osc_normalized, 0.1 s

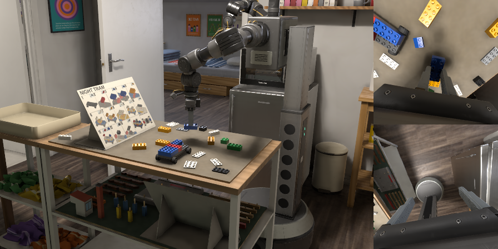R 404 -215 352, 0 0 -100, 0 -100 0, 110. L 234 596 114, 0 -1 -100, 42 -91 1, 25. Base. Camera -609 2130 637, 47 -83 -29, -87 -49 0

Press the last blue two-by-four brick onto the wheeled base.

[0.000, 0.000, 0.000, 0.000, 0.000, 0.000, -1.00, -0.033, 0.119, 0.003, -0.004, 0.001, 0.248, 0.73, 0.000, 0.000, 0.000]
